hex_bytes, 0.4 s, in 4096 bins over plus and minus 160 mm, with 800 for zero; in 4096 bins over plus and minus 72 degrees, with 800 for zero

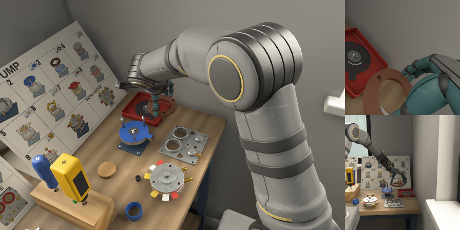R -46 519 596, 1 100 1, 34 -2 94, 81, tips 12 -13 102, 18 83 105, 3 83 106. Base. Camera 638, -2 69 72, 100 3 0

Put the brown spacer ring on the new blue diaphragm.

9FB5DB807800800800287800800800800800800800800800800800800
